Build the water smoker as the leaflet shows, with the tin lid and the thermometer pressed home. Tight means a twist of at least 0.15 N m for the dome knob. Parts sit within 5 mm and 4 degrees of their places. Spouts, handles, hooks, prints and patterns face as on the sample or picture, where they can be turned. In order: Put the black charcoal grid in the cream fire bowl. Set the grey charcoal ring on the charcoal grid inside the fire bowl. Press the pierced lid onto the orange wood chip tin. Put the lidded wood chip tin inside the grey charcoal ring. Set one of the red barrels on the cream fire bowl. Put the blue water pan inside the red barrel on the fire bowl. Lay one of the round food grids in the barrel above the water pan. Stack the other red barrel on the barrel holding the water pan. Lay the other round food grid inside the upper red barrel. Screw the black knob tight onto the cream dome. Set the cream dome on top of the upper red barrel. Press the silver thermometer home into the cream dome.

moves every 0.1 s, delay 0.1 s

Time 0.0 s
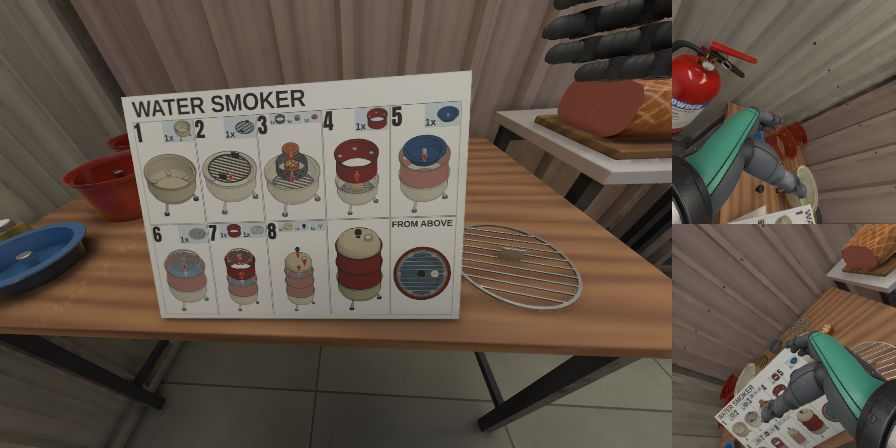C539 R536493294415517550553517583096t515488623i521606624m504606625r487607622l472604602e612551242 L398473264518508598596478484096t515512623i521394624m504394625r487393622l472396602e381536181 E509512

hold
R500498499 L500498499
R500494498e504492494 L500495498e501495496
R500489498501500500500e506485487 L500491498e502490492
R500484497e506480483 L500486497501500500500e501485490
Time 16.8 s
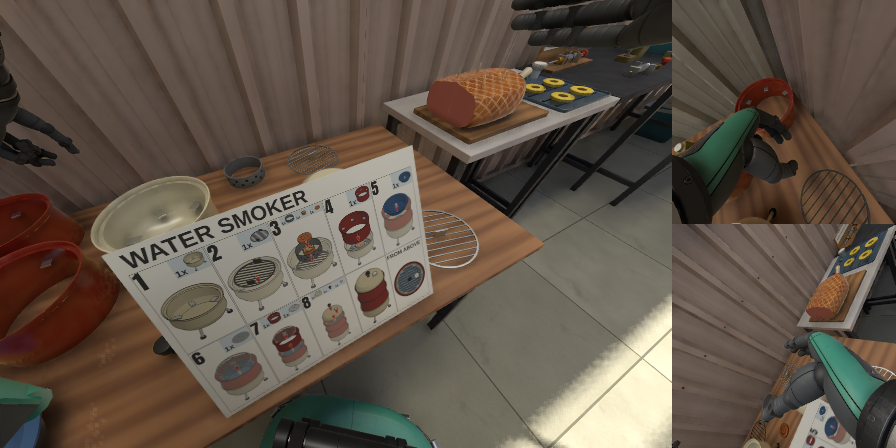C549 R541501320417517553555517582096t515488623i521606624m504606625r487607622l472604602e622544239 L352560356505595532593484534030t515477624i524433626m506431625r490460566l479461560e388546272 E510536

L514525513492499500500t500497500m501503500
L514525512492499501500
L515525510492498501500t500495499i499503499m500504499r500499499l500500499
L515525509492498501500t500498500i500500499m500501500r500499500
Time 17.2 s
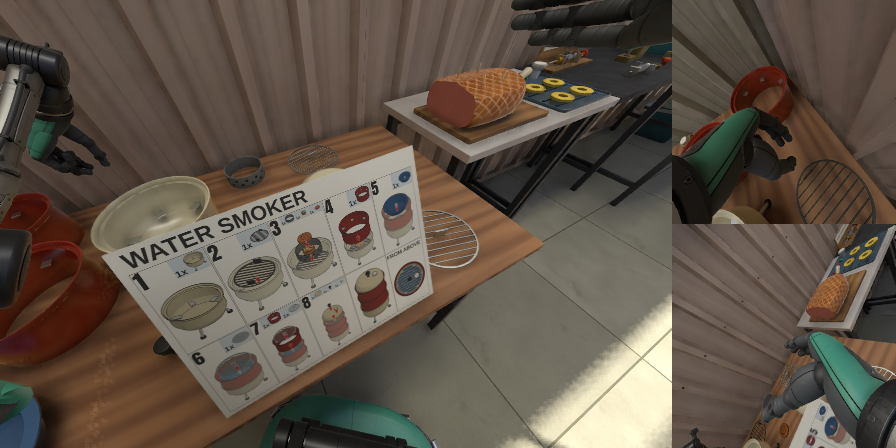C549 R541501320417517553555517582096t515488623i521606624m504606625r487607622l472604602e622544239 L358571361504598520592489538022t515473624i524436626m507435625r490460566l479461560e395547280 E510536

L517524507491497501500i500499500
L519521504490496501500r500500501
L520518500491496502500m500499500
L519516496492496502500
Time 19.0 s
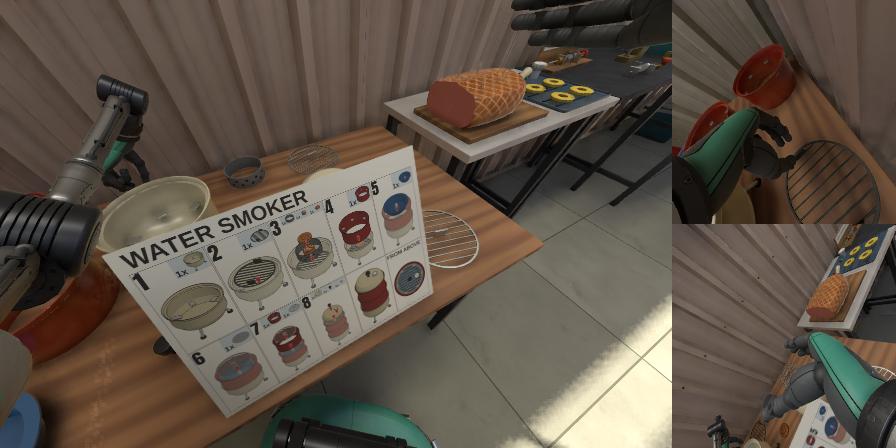C549 R541501320417517553555517582096t515488623i521606624m504606625r487607622l472604602e622545239 L369585366496600506588500548020t515471624i524435625m506436625r490460566l479461559e409547291 E510536

L505471503500486501500
L501477491495487496500
L496483480493489493500
L495491483495494495500e507475504
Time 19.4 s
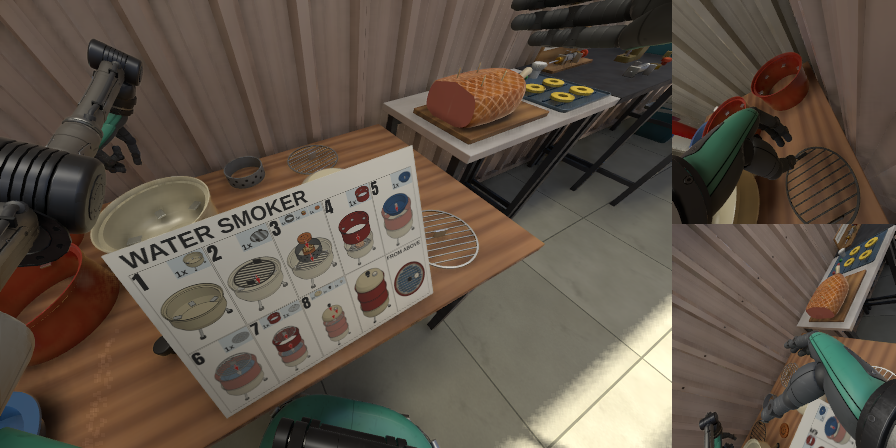C549 R541501320417517553555517582096t515488623i521606624m504606625r487607622l472604602e622544239 L370572367493600506578502563020t515471624i524435625m506436625r490460566l479461559e417532298 E510536

L498497493498498498500
hold
hold
hold
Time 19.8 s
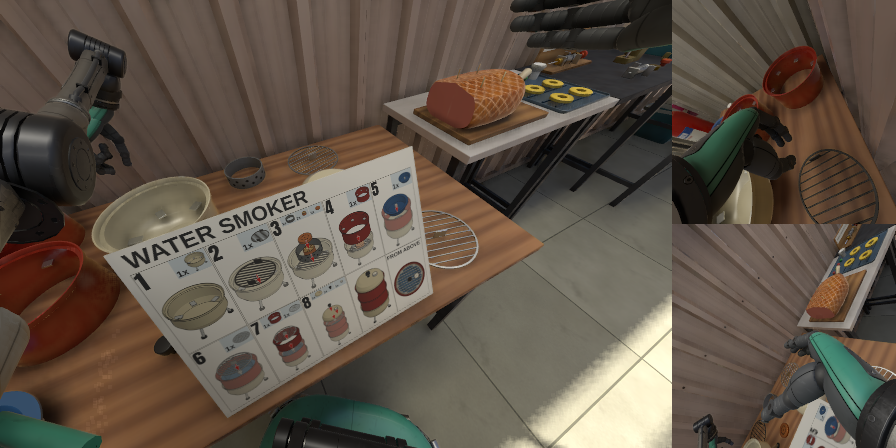C549 R541502320417517553555517582096t515488623i521606624m504606625r487607622l472604602e622545239 L369570363497600502574501567020t515471624i524435625m506436625r490460566l479461559e419526299 E510536

hold
hold
L500500500
Le505489501
L500500499e507483502
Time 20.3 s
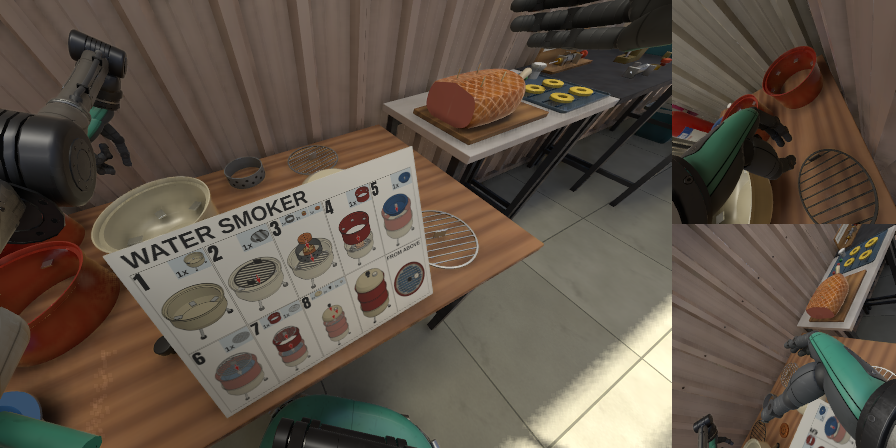C549 R541502320417517553555517582096t515488623i521606624m504606625r487607622l472604602e622545239 L369570363497600502574501567020t515471624i524435625m506436625r490460566l479461559e419526299 E510536

Le507485501 B501501500
L501500498
B501501500
hold
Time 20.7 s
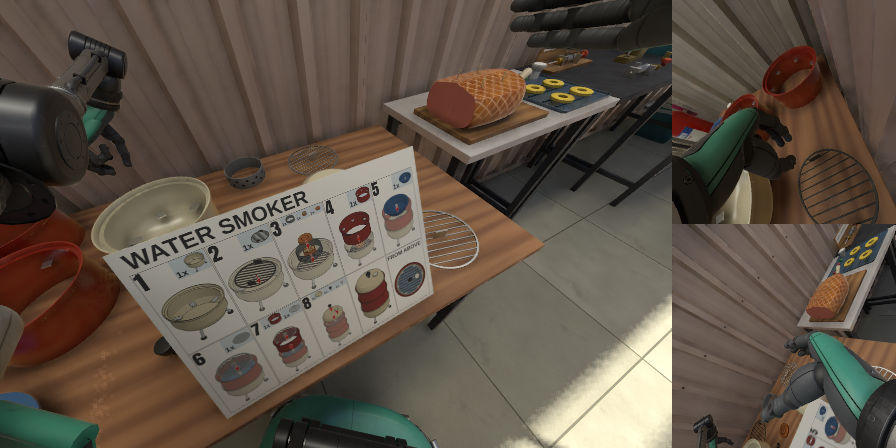C549 R541502320417517553555517582096t515488623i521606624m504606625r487607622l472604602e622545239 L369570362497600502574501567020t515471624i524435625m506436625r490460566l479461559e422520300 E510536

B501500500
hold
hold
hold
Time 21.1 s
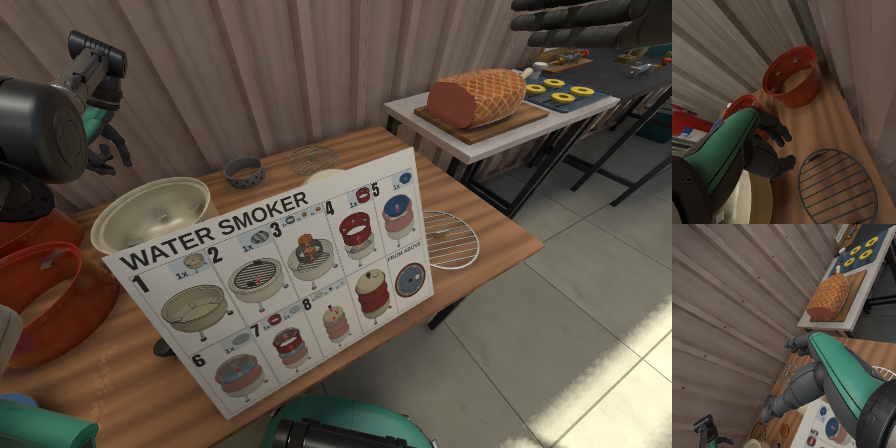C549 R541501320417517553555517582096t515488623i521606624m504606625r487607622l472604602e622545239 L369570362497600502574501567020t515471624i524435625m506436625r490460566l479461559e422519300 E510536

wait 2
L500501500500501499500
L501504501500504496500
L501507502499508493500
L501510503499511490500
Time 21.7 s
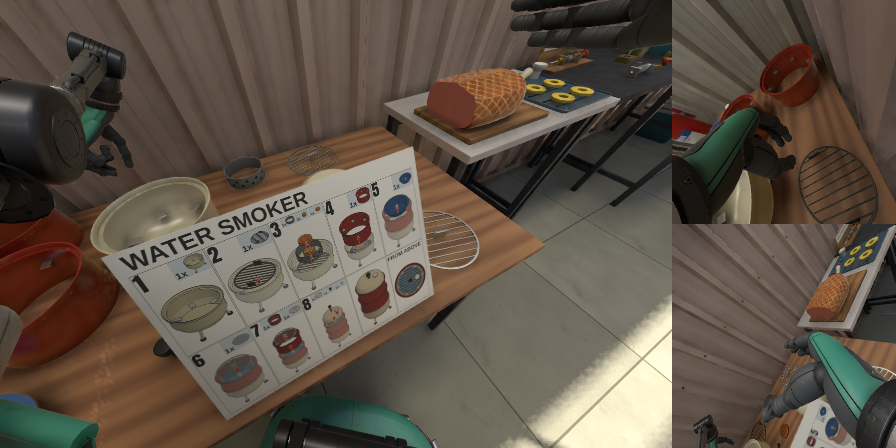C549 R541502320417517553555517582096t515488623i521606624m504606625r487607622l472604602e622545239 L369571363501600501577499564020t515471624i524435625m506436625r490460566l479461559e422519300 E510536

L502513504499514487500
L502513504500518485500
L501513504500521483500e486514494
L502512504502525482500e482523494
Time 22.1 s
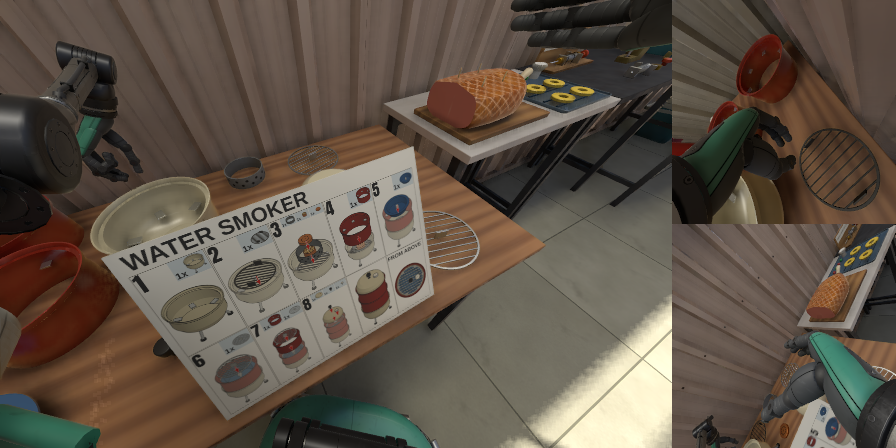C549 R541501320417517553555517582096t515488623i521606624m504606625r487607622l472604602e622545239 L371577364521598497588483545020t515471624i524435625m506436625r490460566l479461559e419522298 E510536

L500512503503528482500e481521492
L500508503505531483500e481515490
L500508501506535484500e480518489
L499502501509537485500
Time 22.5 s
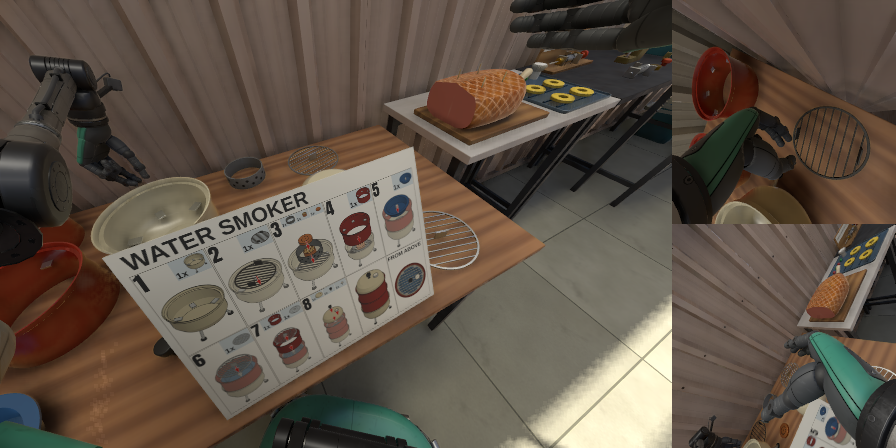C549 R541502320417517552555517582096t515488623i521606624m504606625r487607622l472604602e622545239 L373582365543589486590458504020t515471624i524435625m506436625r490460566l479461559e411531295 E510536

L498499499511539487500
L497495498513540489500
L496492497515541492500
L495489496517541495500e480511481
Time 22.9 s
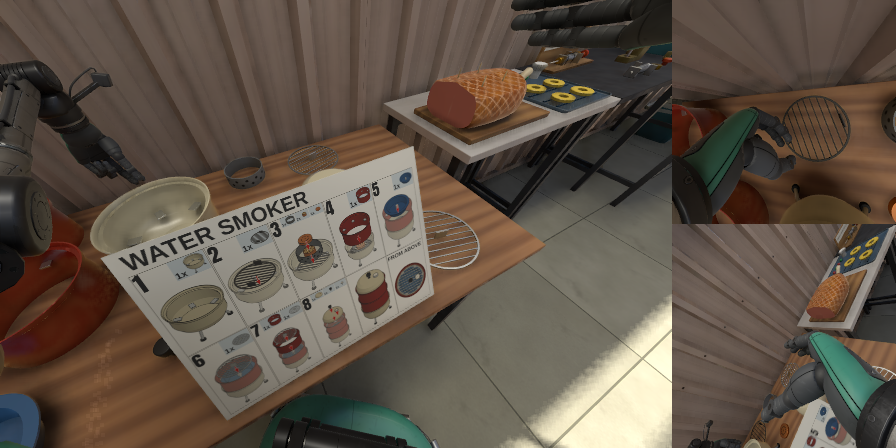C549 R541501320417517552555517582096t515488623i521606624m504606625r487607622l472604602e622545239 L372581364547584472566446449020t515471624i524435625m506436625r490460566l479461559e403538289 E510536

L495486495518541498500e479509480
L496484494518540501500e482508481
L497483494518537503500e484507482
L497482494518535505500e485504484
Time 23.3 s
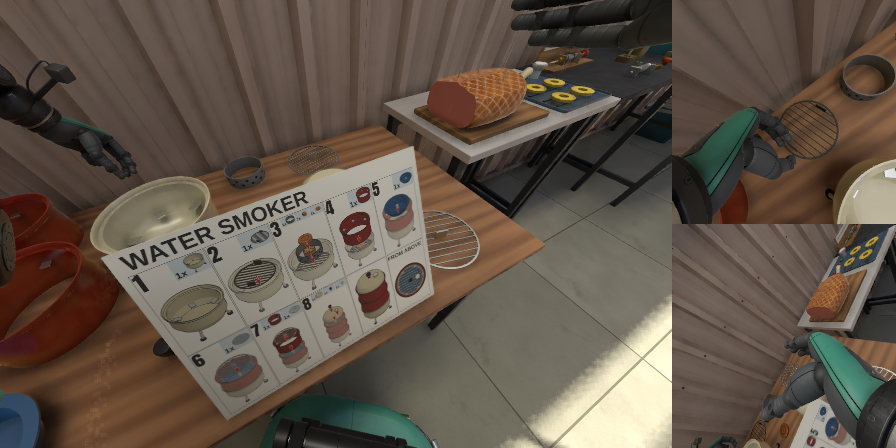C549 R541501320417517552555517582096t515488623i521606624m504606625r487607622l472604602e622545239 L370576362531590470521463409020t515471624i524435625m506436625r490460566l479461559e394542282 E510536

L498482495517533506500e488502484
L500482495516530506500e489501486
L501483496515526506500e490501487
L501485497513522506500e492500488
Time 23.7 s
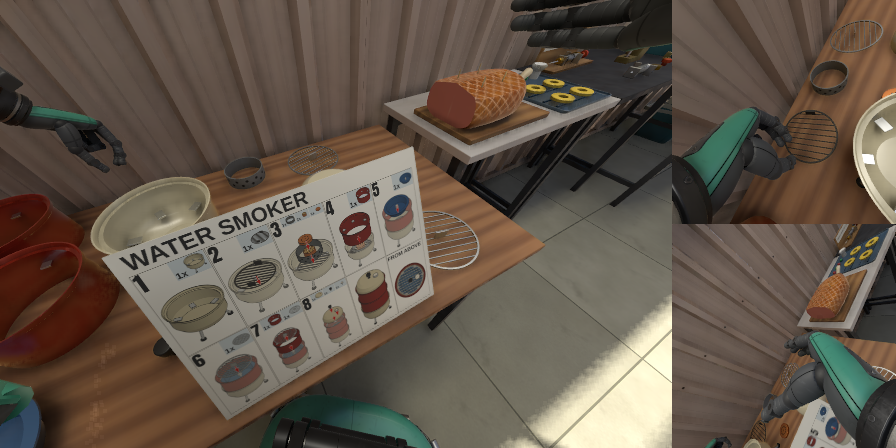C549 R541502320417517552555517582096t515488623i521606624m504606625r487607622l472604602e622545239 L368568361511598484477487404020t515471624i524435625m506436625r490460566l479461559e389543275 E510536

L502487497511518506500
L502489497509515505500
L502492498506511503500
L501495499504506501500
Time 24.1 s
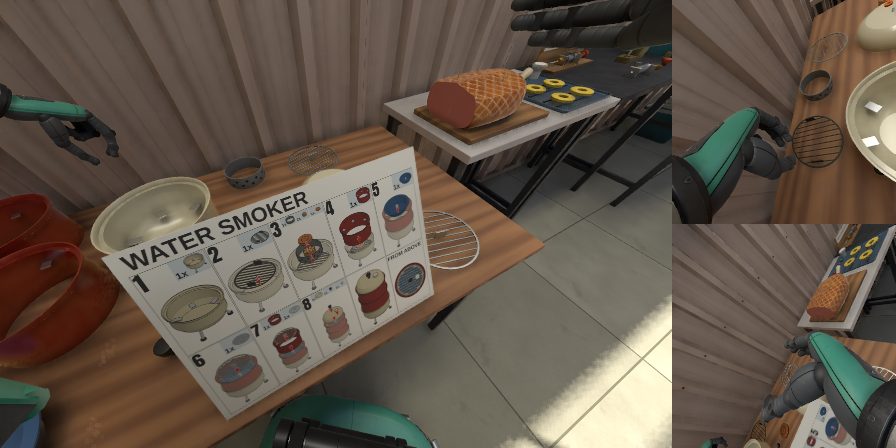C549 R541501320417517553555517582096t515488623i521606624m504606625r487607622l472604602e622545239 L368563360500600499452499412020t515471624i524435625m506436625r490460566l479461559e386543270 E510536

hold
L500500500500500500500
hold
hold
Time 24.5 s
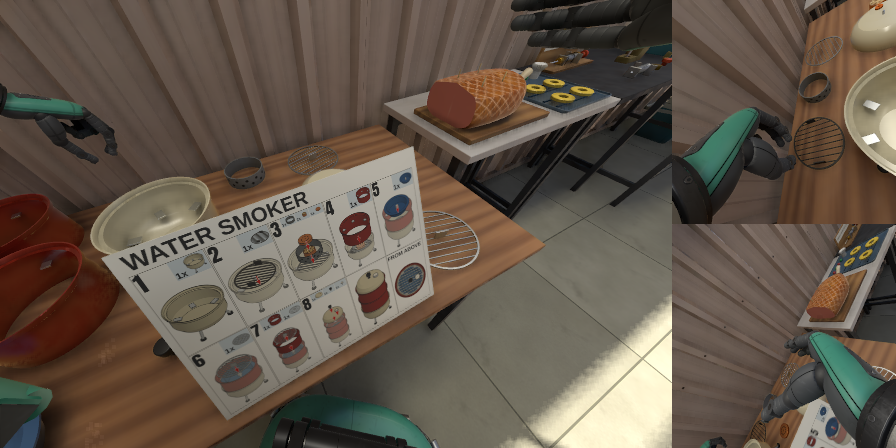C549 R541501320417517553555517582096t515488623i521606624m504606625r487607622l472604602e622545239 L369563360500600500450500413020t515471624i524435625m506436625r490460566l479461559e385543270 E510536

hold
B498504492
B493512477
B487522459
B484530447
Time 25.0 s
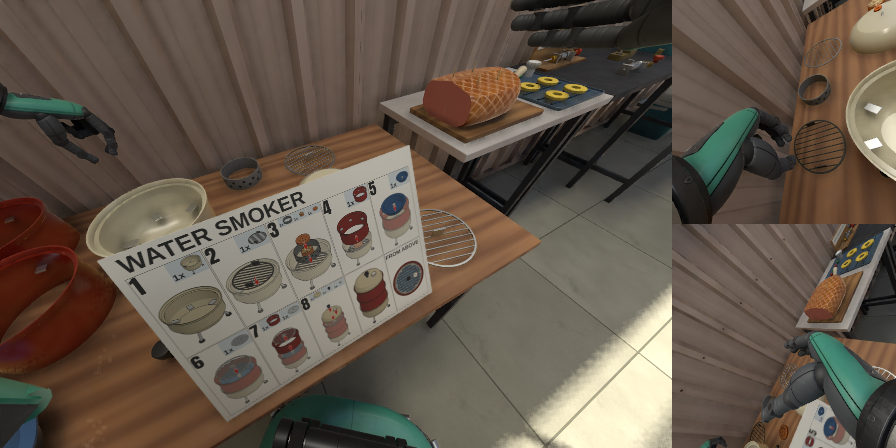C550 R541502320417517552555518582096t515488623i521606624m504606625r487607622l472604602e621544239 L368562360500600500450500413020t515471624i524435625m506436625r490460566l479461559e385543270 E510536

B482534440
B482534439
B484530445
B488522458
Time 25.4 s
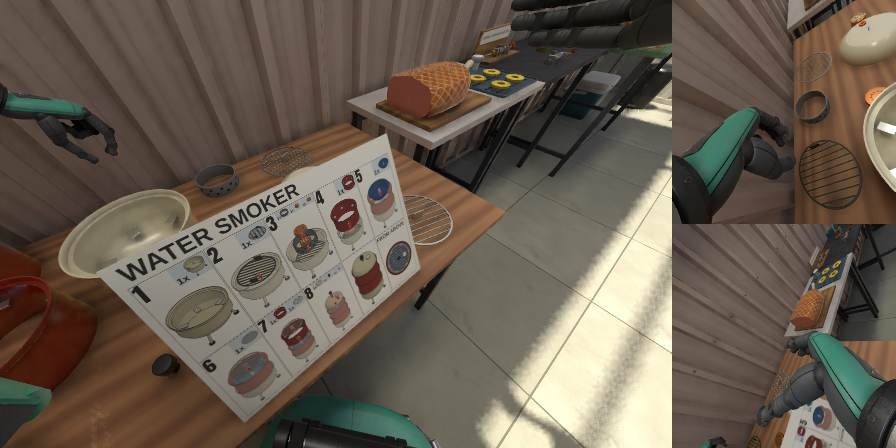C549 R541501320417517553555517582096t515488623i521606624m504606625r487607622l472604602e622545239 L369563360500600500450500413020t515471624i524435625m506436625r490460566l479461559e386544270 E510536

B493512476
hold
hold
hold
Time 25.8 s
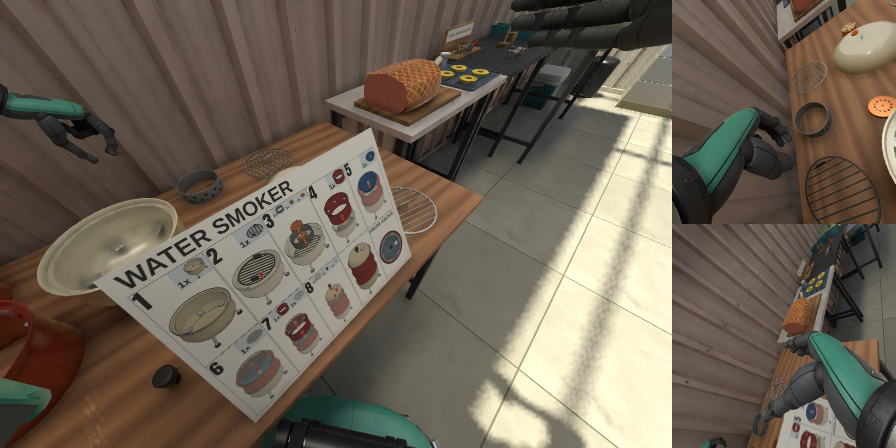C549 R541501320417517553555517582096t515488623i521606624m504606625r487607622l472604602e622545239 L369563360500600500450500413020t515471624i524435625m506436625r490460566l479461559e386543270 E510536

hold
hold
hold
hold
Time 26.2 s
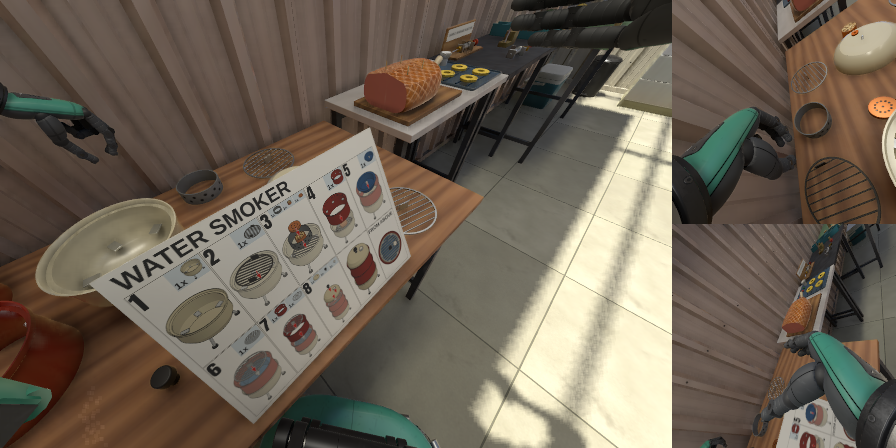C549 R541501320417517553555517582096t515488623i521606624m504606625r487607622l472604602e622545239 L369563360500600500450500413020t515471624i524435625m506436625r490460566l479461559e386543270 E510536

hold
L500505500
L500510500
L500512500
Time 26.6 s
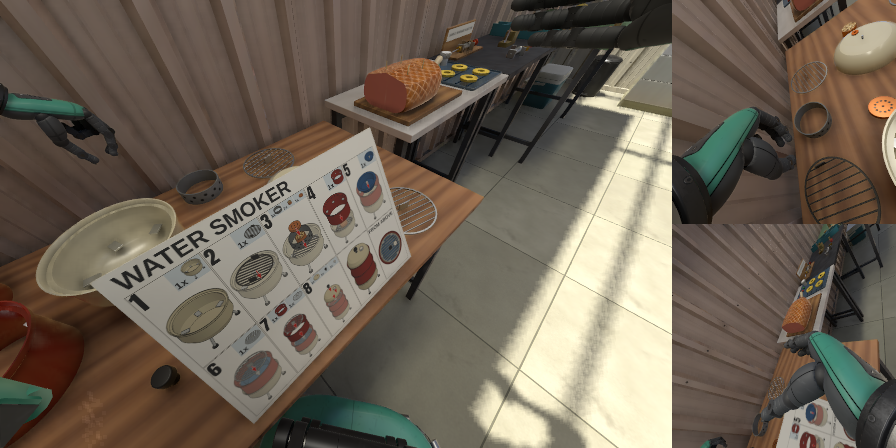C549 R541501320417517553555517582096t515488623i521606624m504606625r487607622l472604602e622545239 L368564360500600500450500413020t515471624i524435625m506436625r490460566l479461559e385544270 E510536

L500513500
L500515500
L500520501
L499529501
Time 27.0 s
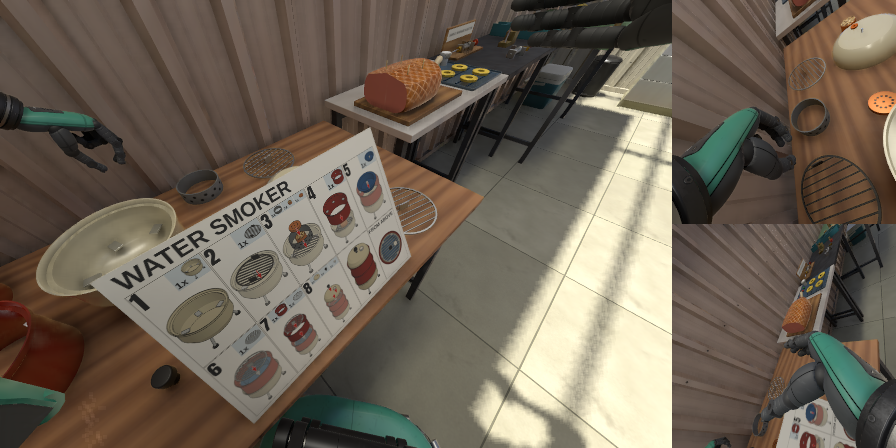C549 R541501320417517553555517582096t515488623i521606624m504606625r487607622l472604602e622545239 L368571360500600500450500413020t515471624i524435625m506436625r490460566l479461559e385547268 E510536

L499537501499500500500
L499541501
L499540502
L499532501
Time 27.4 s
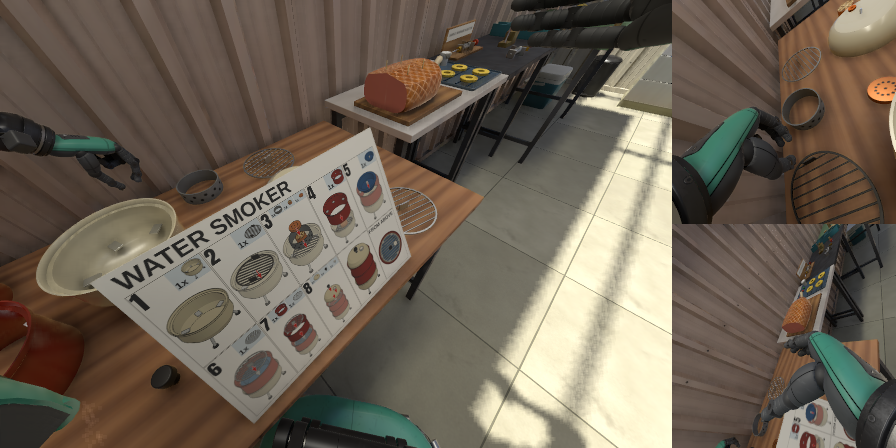C549 R541501320417517553555517582096t515488623i521606624m504606625r487607622l472604602e622545239 L368585360500600499450499413020t515471624i524435625m506436625r490460566l479461559e386552267 E510536

L500521500
L500512500
L500505500
hold
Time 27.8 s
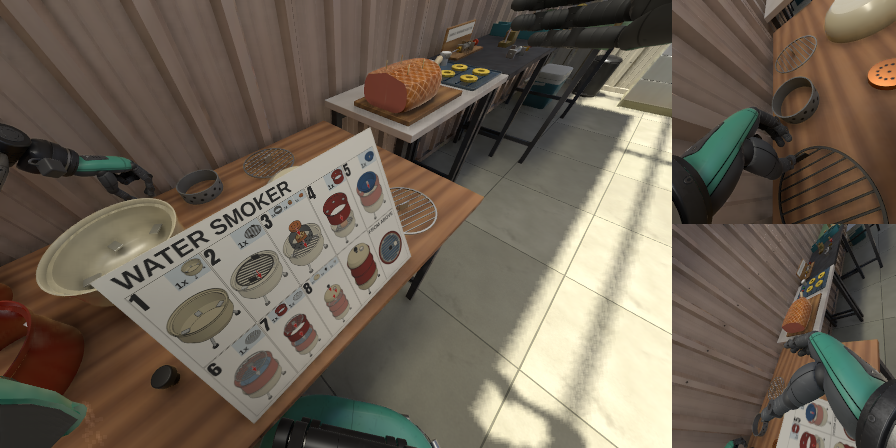C549 R541501320417517553555517582096t515488623i521606624m504606625r487607622l472604602e622545239 L368595361500600499450499413020t515471624i524435625m506436625r490460566l479461559e387555267 E510536

hold
hold
hold
L498508498500500501500
L497516497t500497500i500503500m500503500
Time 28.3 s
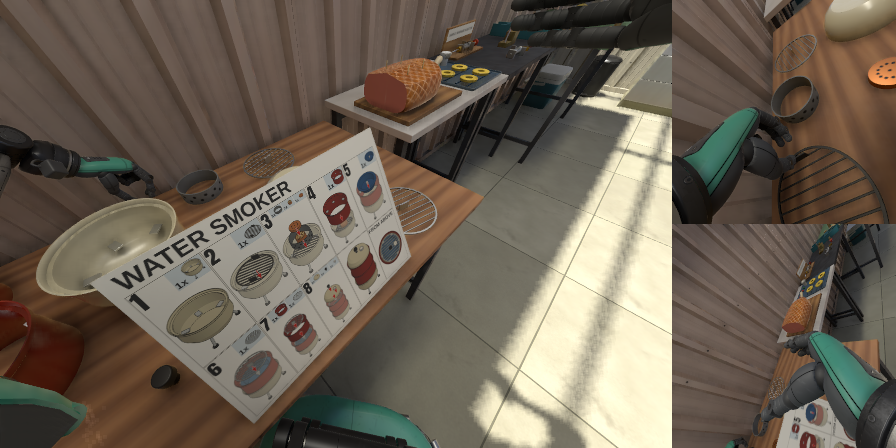C549 R541501320417517553555517582096t515488623i521606624m504606625r487607622l472604602e622545239 L368596361500600499450499413020t515471624i524435625m506436625r490460566l479461559e387555267 E510536

L498519498500500501500t500495500i500505500m500505500
L499517500t500495500i500506500m500505500
L500513500t500495500i500506500m500505500
L500509500t500495500i500506500m500505500
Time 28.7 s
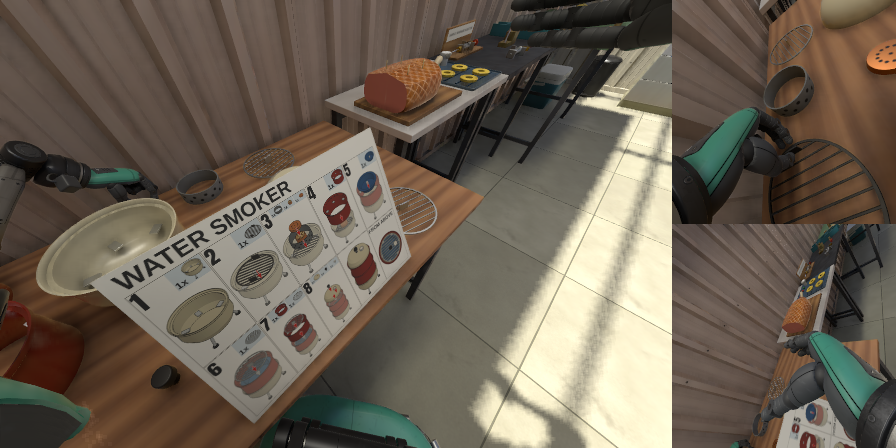C549 R541501320417517553555517582096t515488623i521606624m504606625r487607622l472604602e622545239 L367604360499600499450498413011t515466624i524441626m506440625r490460566l479461559e388558266 E510536

Lt500495500i500506500m500505500
Lt500495500i500506500m500505500
Lt500495500m500505500
Lt500492497i499505498m500503498r500500499
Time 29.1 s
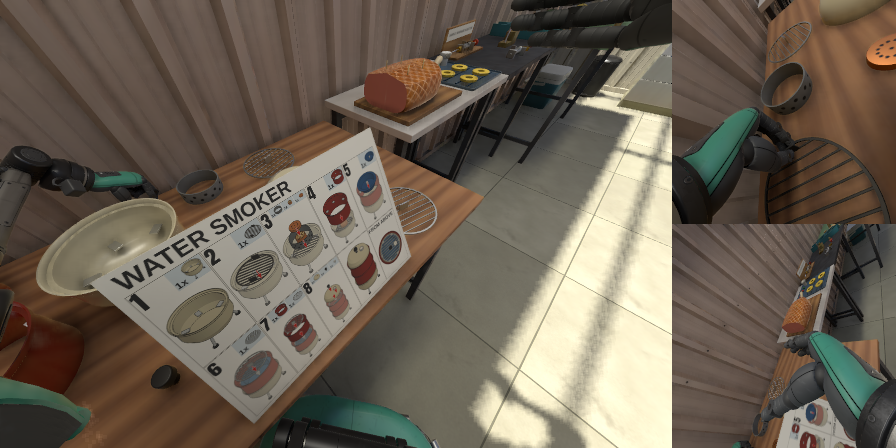C549 R541501320417517553555517582096t515488623i521606624m504606625r487607622l472604602e622545239 L367606360499600499450498413001t515462625i524446626m507446626r490460566l479461559e388558266 E510536

Lt502476489i497512494m499510494r500500497l500499498
Lt505463478i495518490m498516489
L500499500t506461476i494520489m498518488r500500497l501500497
L500494499t506461476i494521489m498519488r500500497l501499498
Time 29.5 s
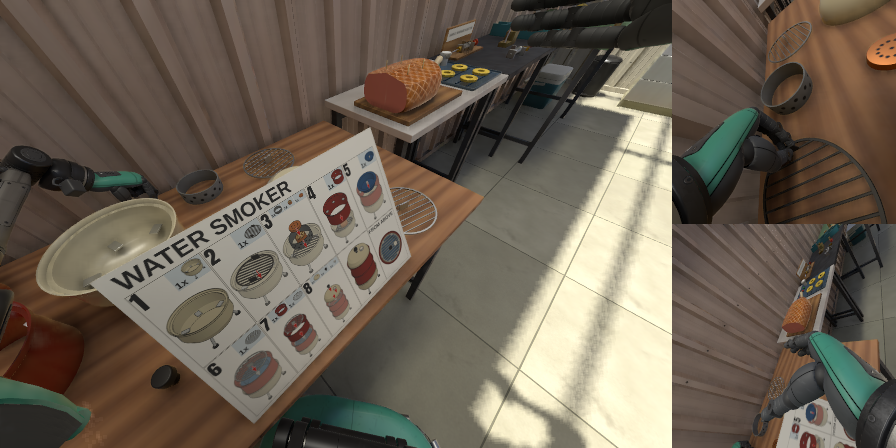C549 R541501320417517553555517582096t515488623i521606624m504606625r487607622l472604602e622545239 L367606360499600499450498413000t515459624i524448625m507447625r490460564l479460557e388558266 E510536

L500488499t506462477l501499498
L500485499r500500497l500500498
L500485500l500500498
L500484500r499500497l500500498
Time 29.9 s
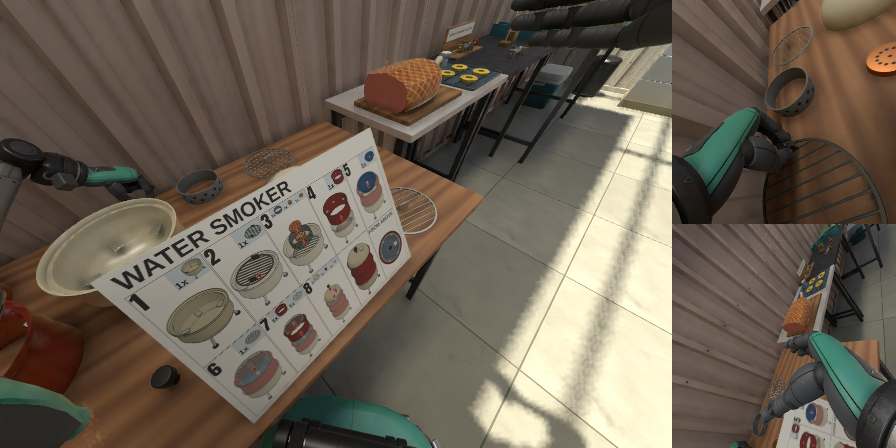C549 R541501320417517553555517582096t515488623i521606624m504606625r487607622l472604602e622545239 L367601360499600499450498413000t515459624i524448625m506447624r491460560l479460555e388557266 E510536

L501481499
L501473499499500500500r500499498l500499498
L500464499
L500455499
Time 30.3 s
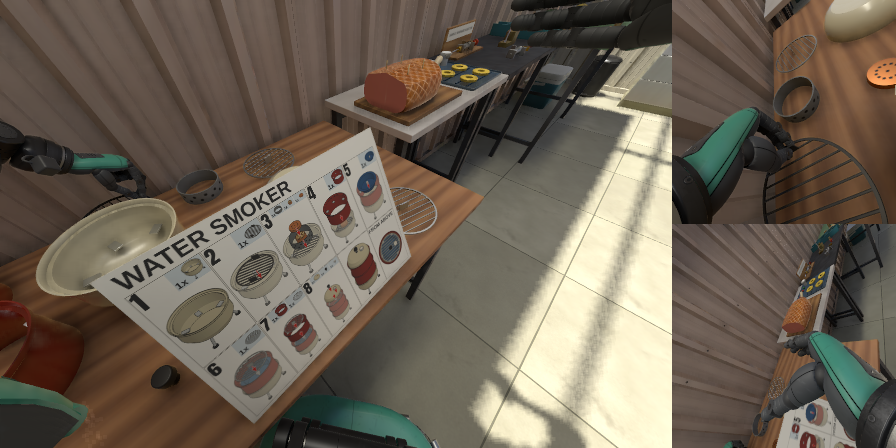C549 R541501320417517553555517582096t515488623i521606624m504606625r487607622l472604602e622545239 L367591360499600499450498413000t515459624i524448625m506447624r490459558l479459552e387555266 E510536

L501450498m499518489r499499499l500499499
L504448498500499500500
L508448497500497500500
L514450496500493500500r500499499e494485497
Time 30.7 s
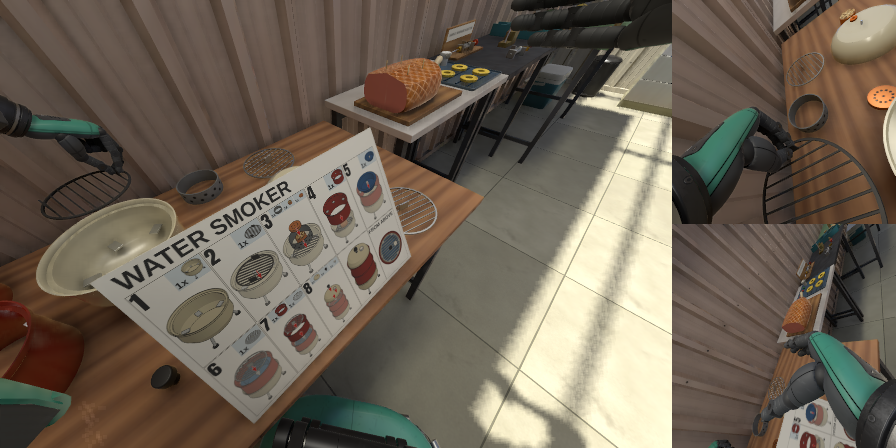C549 R541501320417517553555517582096t515488623i521606624m504606625r487607622l472604602e622545239 L368570360499600499451498413000t515459624i524448625m506447624r490458557l478458551e385548268 E510536

L522454495501490500500e493490493
L531460494501487499500
L538467494501484499500
L541476493501482500500
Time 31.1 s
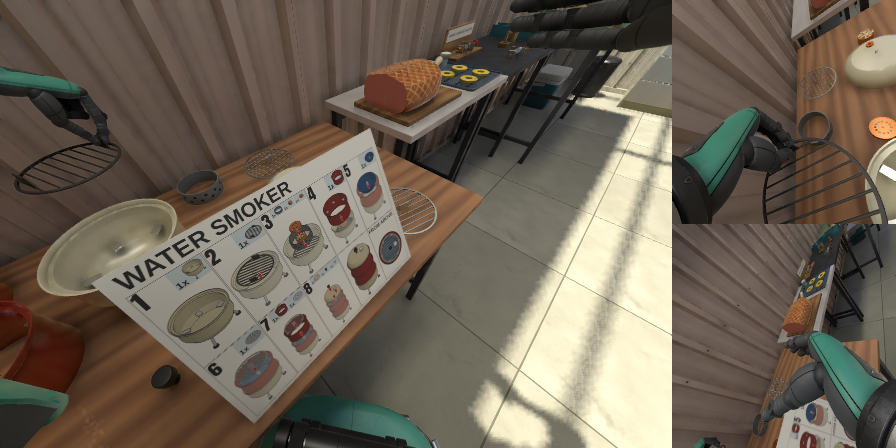C549 R541502320417517553555517582096t515488623i521606624m504606625r487607622l472604602e622545239 L379551358499600500467500406000t515459624i524448625m506447624r490458556l478458551e383544266 E510536

L541483493502482499500
L541488493502482499500
L540494493501482499500
L534508494501485499500
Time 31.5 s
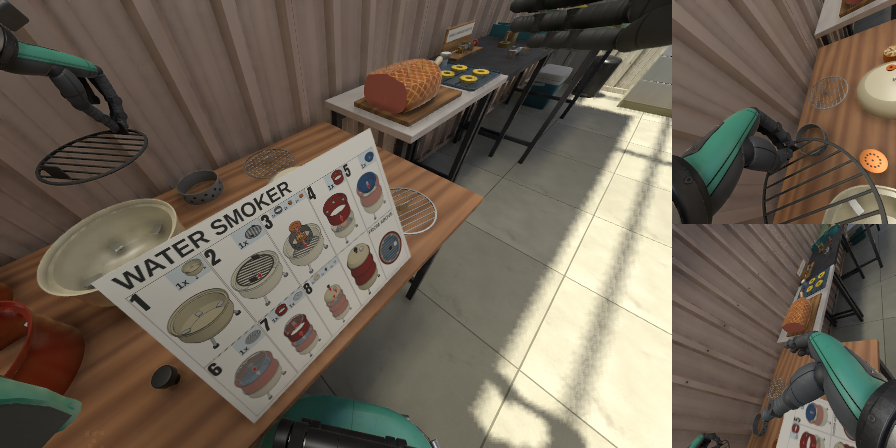C549 R541502320417517553555517582096t515488623i521606624m504606625r487607622l472604602e622545239 L396544355498600503493503400000t515459624i524448625m506447624r490458556l478458551e381544262 E510536

L526522496501489499500
L514526498500494499500
L504522500
L500513500
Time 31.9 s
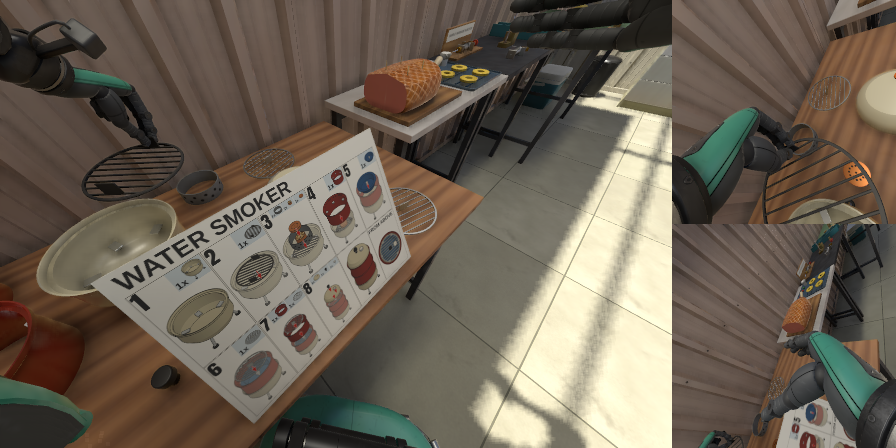C549 R541502320417517552555517582096t515488623i521606624m504606625r487607622l472604602e622545239 L406552354499600505508505400000t515459624i524448625m506447624r490458556l478458551e381547260 E510536

hold
hold
hold
B500500501
B500497510
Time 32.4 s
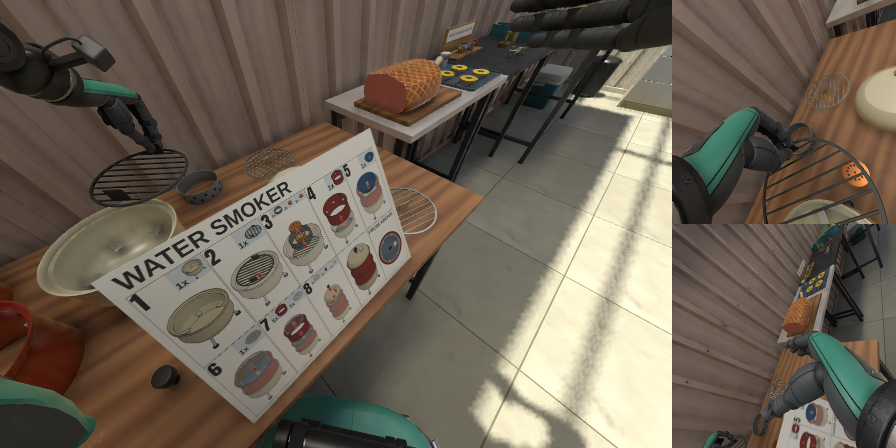C549 R541502320417517553555517582096t515488623i521606624m504606625r487607622l472604602e622545239 L405554354499600504507504400000t515459624i524448625m506447624r490458556l478458551e381549259 E510536

B500493526
B500488544
L500499499 B500485556
B500484562
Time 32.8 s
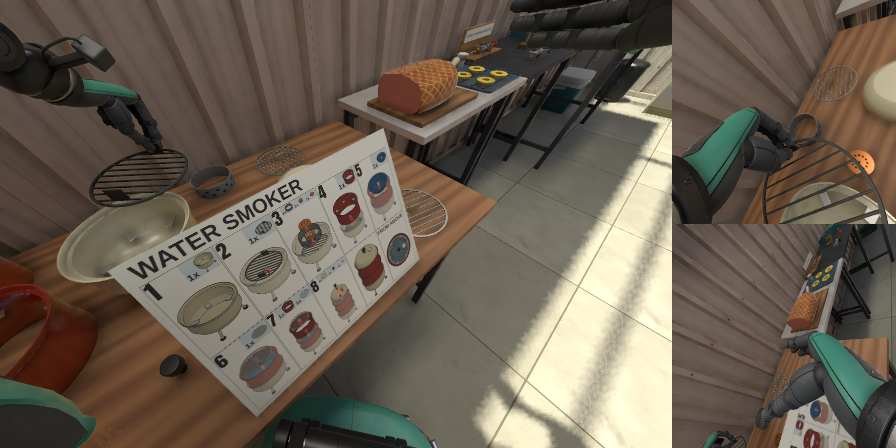C549 R541502320417517552555517582096t515488623i521606624m504606625r487607622l472604602e622545239 L405554354499600504507504400000t515459624i524448625m506447624r490458556l478458551e381549259 E510536

B500484560
L500500500 B500486552
B500490539
B500495521
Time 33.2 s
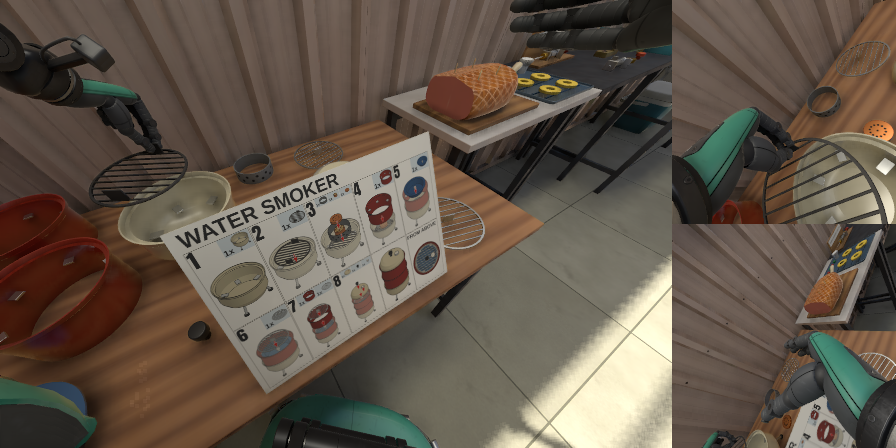C549 R541502320417517552555517582096t515488623i521606624m504606625r487607622l472604602e622545239 L405554354499600504507504400000t515459624i524448625m506447624r490458556l478458551e381549259 E510536

hold
hold
hold
hold
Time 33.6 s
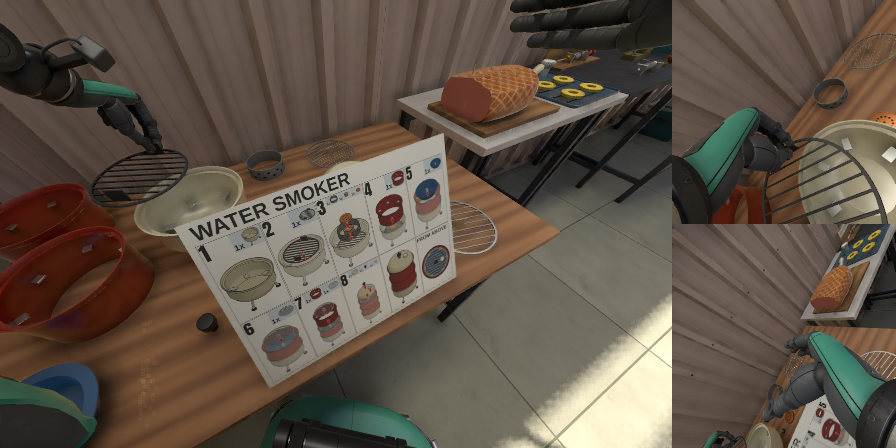C549 R541502320417517552555517582096t515488623i521606624m504606625r487607622l472604602e622545239 L405554354499600504507504400000t515459624i524448625m506447624r490458556l478458551e381549259 E510536

hold
R500495499e500496499 L500495499
R499486497501500500500e500486496 L500486499501500500500e502491499
R499478496e499477493 L499477498e503484499
R500476497e498475493 L499475498e504480500
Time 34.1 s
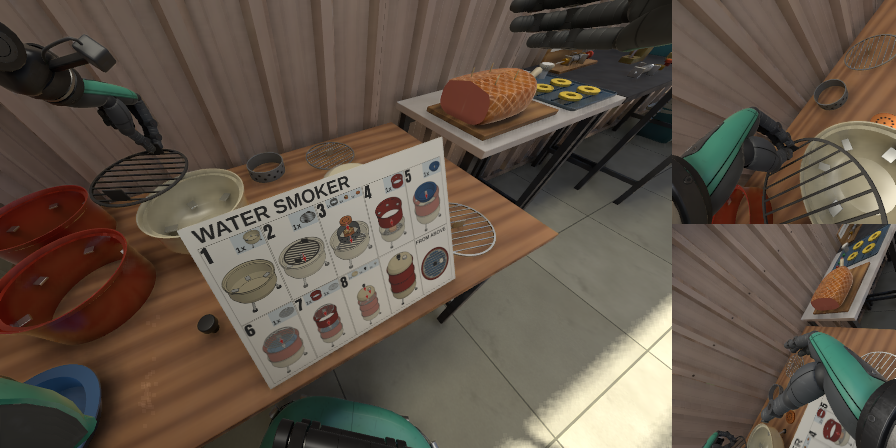C549 R541501320417516553555517582096t515488623i521606624m504606625r487607622l472604602e622544239 L406554355499600505507505400000t515459624i524448625m506447624r490458556l478458551e381549259 E510536

R501479500e498476493 L500479499e505481500
R501487503499500500500e499480492 L501488501499500500500e505485500
R500497504e499490495 L500497502e504494501
L500502502
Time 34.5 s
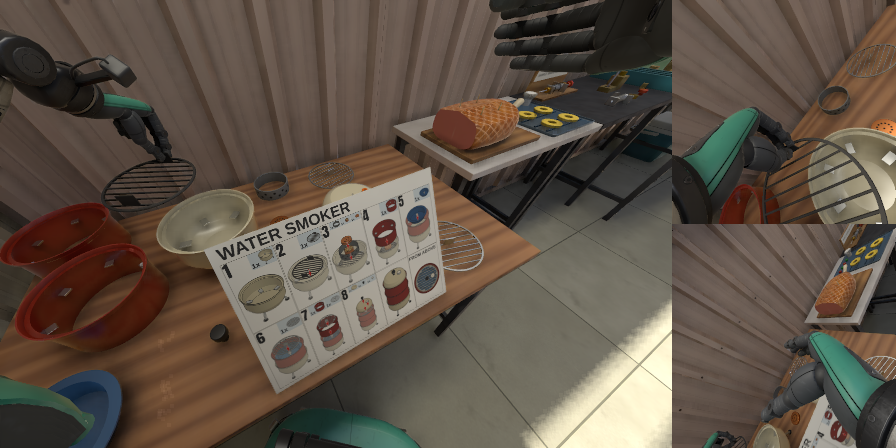C546 R542504325417516553555517582096t515488623i521606624m504606625r487607622l472604602e622546241 L407556360499600505507505400000t515459624i524448625m506447624r490458556l478458551e384553265 E510536

hold
hold
Lt507462477i494522489m499518490
L500497499
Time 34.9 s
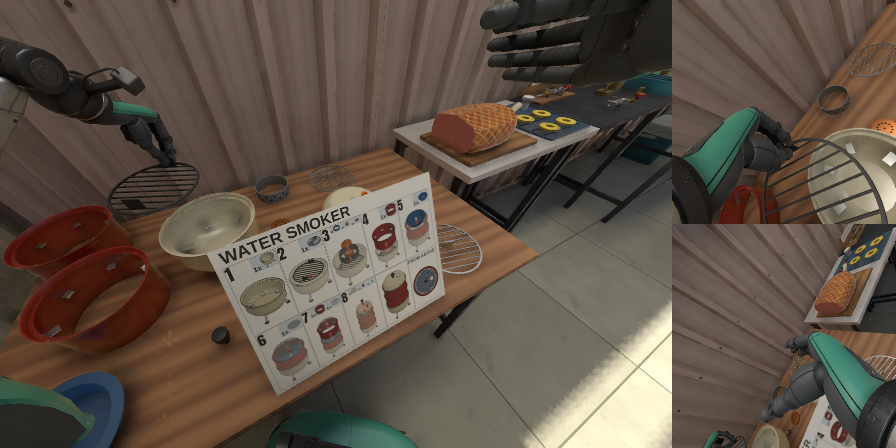C546 R542505326417517553555517582096t515488623i521606624m504606625r487607622l472604602e622546241 L407558361499600504507505400000t515459624i524448625m506447624r490458556l478458551e384554265 E510536

L500490499500498500500
L502484499500496500500
L513492496500493500500
L525507493500491500500
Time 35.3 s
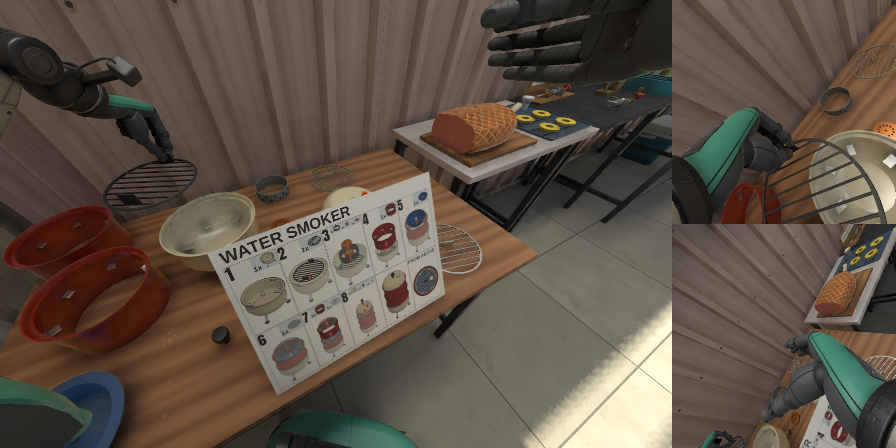C546 R542505326417517553555517582096t515488623i521606624m504606625r487607622l472604602e622546241 L407554361499600505510505401000t515459624i524448625m505447625r490458556l478458551e385553267 E510536

L528519493501491500500
L525525494501492500500
L516524496500494500500
L506519498500496500500
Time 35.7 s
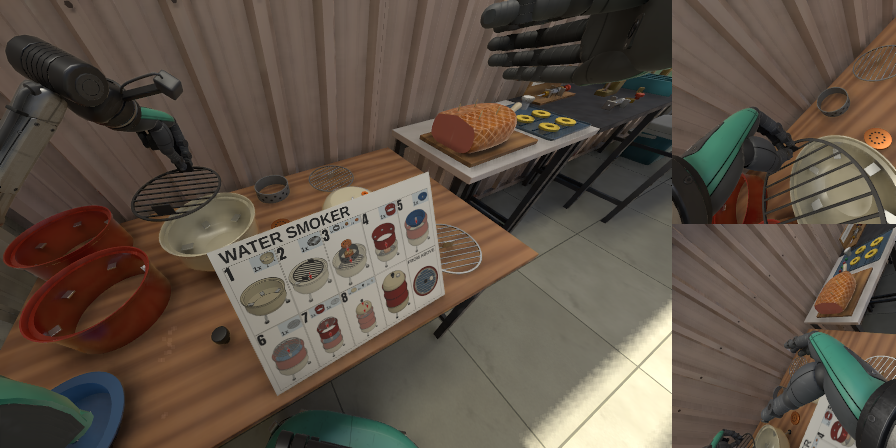C546 R542505326417517553555517582096t515488623i521606624m504606625r487607622l472604602e622546241 L418561358498600506523506403000t515459624i524448625m505447625r490458556l478458551e386556267 E510536

L501511500500498500500
L500505500
L500501499500499500500
R501500500
